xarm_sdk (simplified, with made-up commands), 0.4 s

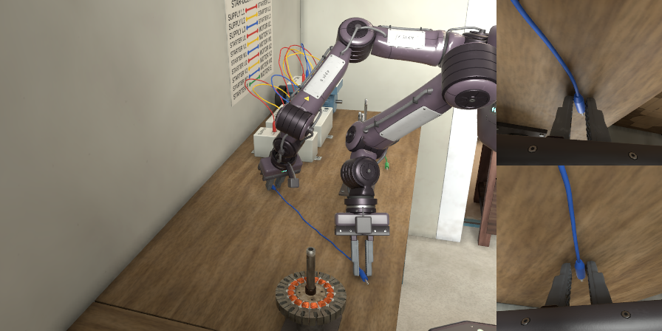R 572 -369 15, 7 -53 -85, 99 14 0, 19. L 501 68 16, 16 50 -85, -95 31 0, 15. Base. Camera 898 827 667, -19 -88 -43, -97 23 -5
right.set_servo_cartesian([572.2, -369.0, 15.5, 180.0, 32.2, 97.9])
right.set_gripper_position(145)
left.set_servo_cartesian([501.5, 67.8, 15.5, 180.0, 31.8, -108.2])
left.set_gripper_position(115)
base.move(0.0, 0.0, 0.0)

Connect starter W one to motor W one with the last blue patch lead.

right.set_servo_cartesian([572.7, -369.2, 15.2, 180.0, 32.0, 97.9])
right.set_gripper_position(0)
left.set_servo_cartesian([501.4, 67.9, 14.7, 179.9, 32.0, -108.1])
left.set_gripper_position(0)
